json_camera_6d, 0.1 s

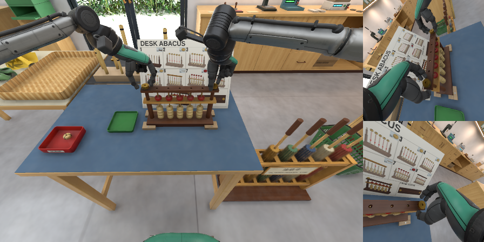R 115 -133 505, 0 68 74, 48 -65 60, 35, tips 15 22 124, 24 72 125, 6 73 125, -10 40 62, -22 40 55. L -136 -134 504, -1 68 74, -86 37 -35, 35, tips 15 -22 124, 24 -72 126, 6 -72 125, -10 -41 61, -21 -39 56. Base. Camera 475, 0 -68 -74
{"right": {"position": [0.115, -0.133, 0.505], "rotation": [-0.880, -0.351, 0.320, 0.475, -0.648, 0.595], "gripper": 0.035, "thumb": [0.015, 0.022, 0.124], "index": [0.024, 0.072, 0.125], "middle": [0.006, 0.073, 0.125], "ring": [-0.010, 0.040, 0.062], "little": [-0.022, 0.040, 0.055]}, "left": {"position": [-0.136, -0.134, 0.504], "rotation": [0.510, 0.638, -0.576, -0.860, 0.370, -0.351], "gripper": 0.035, "thumb": [0.015, -0.022, 0.124], "index": [0.024, -0.072, 0.126], "middle": [0.006, -0.072, 0.125], "ring": [-0.010, -0.041, 0.061], "little": [-0.021, -0.039, 0.056]}, "base": [0.000, 0.000, 0.000]}

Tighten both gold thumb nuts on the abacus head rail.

{"right": {"position": [0.115, -0.133, 0.505], "rotation": [-0.998, -0.048, 0.029, 0.055, -0.733, 0.678], "gripper": 0.036, "thumb": [0.015, 0.023, 0.124], "index": [0.023, 0.073, 0.125], "middle": [0.006, 0.072, 0.126], "ring": [-0.010, 0.040, 0.064], "little": [-0.021, 0.039, 0.059]}, "left": {"position": [-0.134, -0.134, 0.504], "rotation": [0.828, 0.417, -0.374, -0.560, 0.610, -0.560], "gripper": 0.035, "thumb": [0.015, -0.022, 0.124], "index": [0.024, -0.071, 0.125], "middle": [0.006, -0.072, 0.125], "ring": [-0.010, -0.042, 0.064], "little": [-0.021, -0.039, 0.059]}, "base": [0.000, 0.000, 0.000]}
